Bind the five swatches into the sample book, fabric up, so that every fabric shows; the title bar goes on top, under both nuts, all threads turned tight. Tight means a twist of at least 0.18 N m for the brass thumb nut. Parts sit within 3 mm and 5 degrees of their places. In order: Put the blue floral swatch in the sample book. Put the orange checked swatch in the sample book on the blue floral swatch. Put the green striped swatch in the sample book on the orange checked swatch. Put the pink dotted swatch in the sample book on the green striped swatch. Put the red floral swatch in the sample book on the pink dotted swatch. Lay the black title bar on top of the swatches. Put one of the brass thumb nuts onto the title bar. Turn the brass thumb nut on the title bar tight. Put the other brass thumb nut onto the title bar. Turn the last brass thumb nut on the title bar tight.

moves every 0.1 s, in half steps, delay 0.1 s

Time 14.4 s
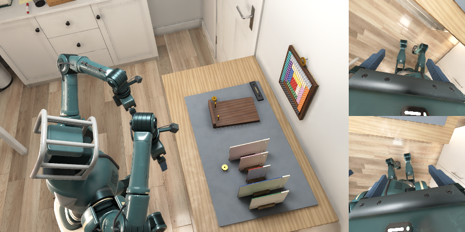C555 R464731363501600500550500413110e454705294 L428754430501600500550499413110e367714470

hold
R500498500 L500498500
R500490500e500490500 L500490500e500490500
R500478500e500478500 L500478500e500478500
R500468500e500466500 L500468500e500466500
R500460500e500460500 L500462500e500460500
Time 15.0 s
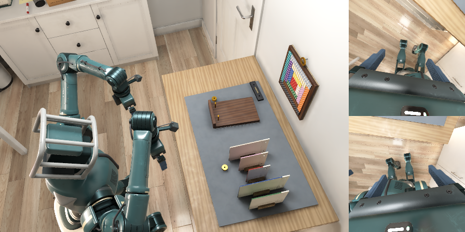C555 R464729363501600500550500413110e454703294 L428751430501600500550499413110e367711470

R500454500e500458502 L500454500e500458500
R500448500e500458504 L500448500e500458498
R500454500e500458502 L500454500e500458498
R500460500e500460500 L500460500e500460500
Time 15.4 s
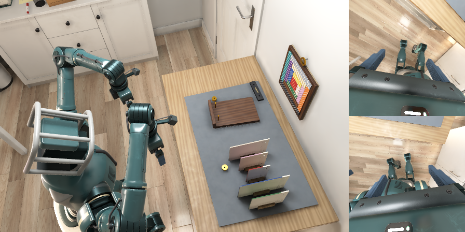C555 R464718363501600501550500413110e454694294 L428741430501600500550499413110e367702469

R500462500e500460500 L500460500e500460500
R500460500e500460500 L500458500e500460500
R500462500e500460500 L500462500e500460500
R500460500e500460500 L500462500e500460500
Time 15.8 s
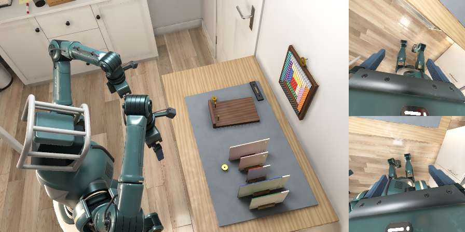C555 R464709363500600500550500413110e454685294 L428732430501600500550499413110e367693469

R500462500e500460498 L500462500e500460500
R500462500e500460500 L500460500e500460500
R500460500e500460500 L500460500e500460500
R500458500e500460500 L500460500e500460500
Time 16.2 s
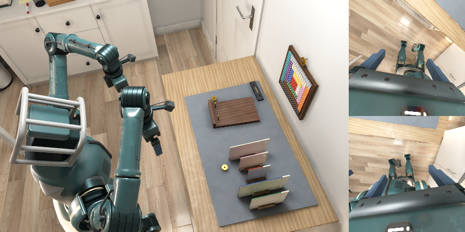C555 R464699363501600500550500413110e454673294 L428722430501600500550500413110e367682469

R500460500e500460500 L500460500e500460500
R500462500e500460500 L500462500e500460500
R500462500e500460500 L500460500e500460500
R500462500e500460500 L500460500e500460500
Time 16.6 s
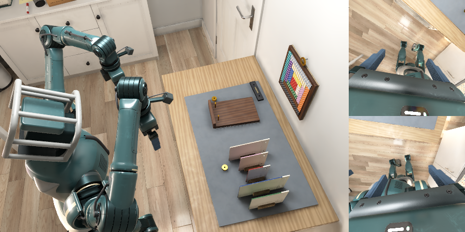C555 R464690363501600500550500413110e454664294 L428713430501600500550500413110e367673469

R500462500e500460500 L500462500e500460500
R500460500e500460500 L500462500e500460500
R500464500e502462498 L500464500e500462502
R500472500e502464496 L500472500e500464504
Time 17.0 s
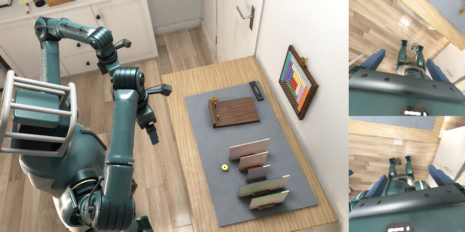C555 R464681363501600501550500413110e454655294 L428704430501600500550500413110e367664469

R500482500e502474496 L500484500e500474502
L500494500
hold
hold
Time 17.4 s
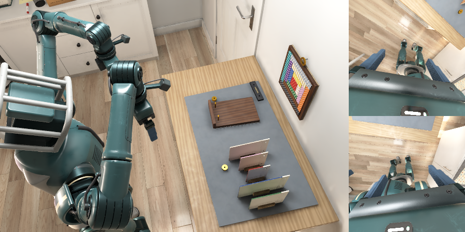C555 R464678363501600500550500413110e454652293 L428701430501600500550500413110e367661470

hold
hold
B501502498
B503505494
B505509489
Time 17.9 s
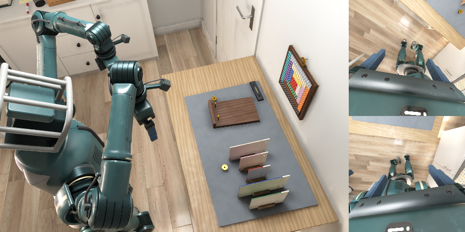C555 R464678363501600501549500413110e453652294 L428701430501600500550500413110e368661471

B507513484
B508516480
B510519476
B512522472
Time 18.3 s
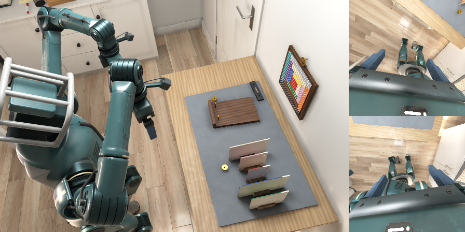C555 R463678365501600500545500411110e449652297 L432701434501600500545500411110e374661479

B514525468
B516528465
B517530463
B518531460
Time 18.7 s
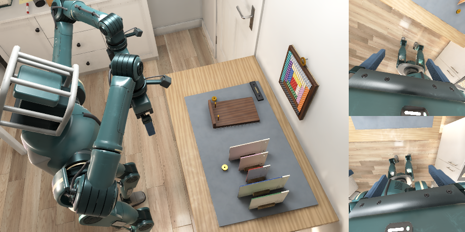C555 R464678369501600501537500407110e444652302 L438701440501600500537500407110e383661488

B519533458
B520535456
B520536454
B521536453
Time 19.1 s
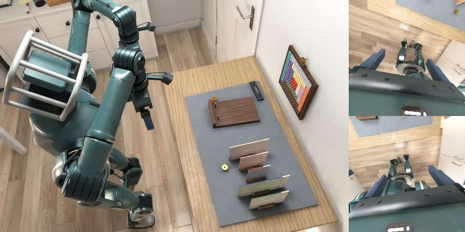C555 R465678375501600500523500403110e434652313 L450701449501600500523500403110e405661507

B521537453
B521537454
B521536454
R500500500 B521535455
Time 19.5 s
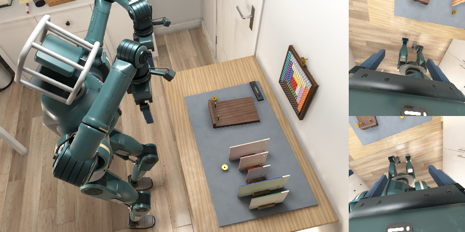C555 R466678381501600500508500400110e427652324 L463701457501600500508500400110e427661520

B520534456
B519533458
B517532460
B516530462
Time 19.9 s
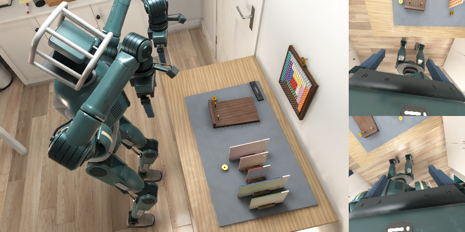C555 R469678385501600500496500400110e424652332 L474701461501600500497500400110e443661527

B515527465
B514524469
B512522473
B510519477
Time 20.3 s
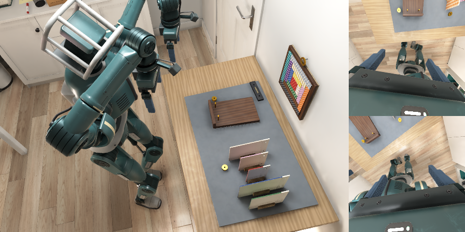C555 R471678389501600500485500401110e420652341 L485701464501600499486499401110e461661533

B509516480
B507512484
B504508489
B502505494
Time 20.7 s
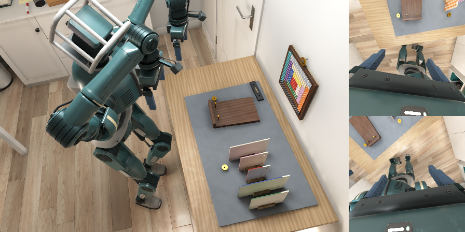C555 R473678391501600500479500402110e419652347 L491701465501600499479499402110e473661535

hold
hold
hold
hold
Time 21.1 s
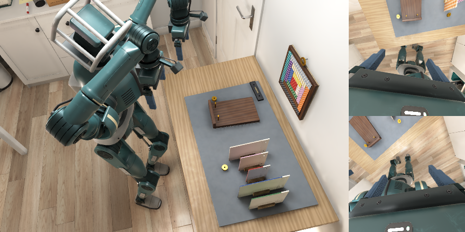C555 R473678392501600500478500402110e419652347 L492701465501600499478499402110e474661536

R500500502
R503502506502500500500
R505506513508500501500
R508510521512502501500
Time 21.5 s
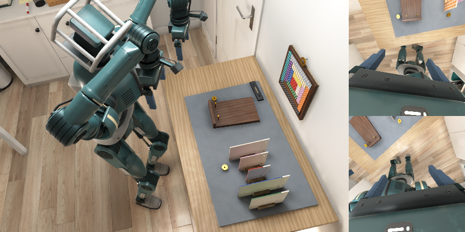C555 R473679393501600501478501402110e419653347 L492701465501600499478499402110e474661536

R511512527516504502500e519512490
R512514537520504504500e527516487
R513516546526506505500e529518487
R513516552529508507500e530522485
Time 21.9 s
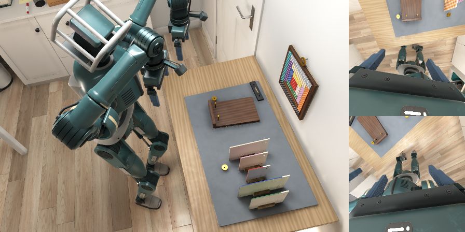C555 R475681398499599513476512404110e423655345 L492701465501600499478500402110e474661536

R512512558535508510500e534526483
R512508564539510512500e536532482
R511504567543514516500e538536480
R509496569546518523500e540542478
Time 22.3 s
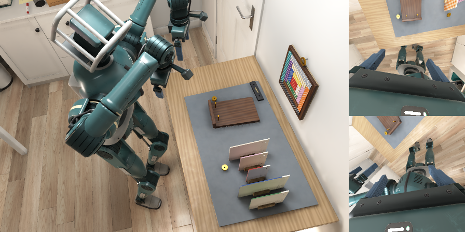C555 R478684411494592538468534412110e430660342 L492701465501600499478499402110e474661536

R507484567549520527500e541546476
R510474563551522533500e539552476
R512464558554524540500e537558476
R517454548556526546500e533564475
